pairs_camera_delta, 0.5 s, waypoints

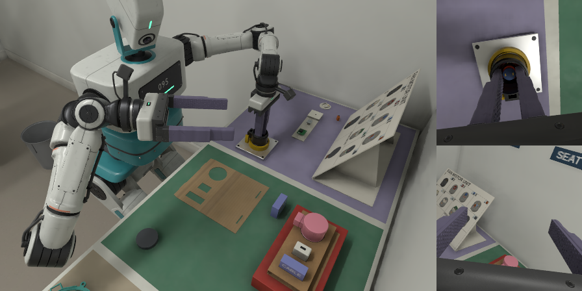R 13 -57 602, 100 2 9, 6 52 -85, 128. L 148 -45 1032, -1 74 67, -58 55 -60, 21. Base. Camera 1531, 1 -74 -68

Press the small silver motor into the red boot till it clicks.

L: position x=+0 y=+2 z=+2 grip=-10 | base forward=+0 left=+0 turn_left=+0.0
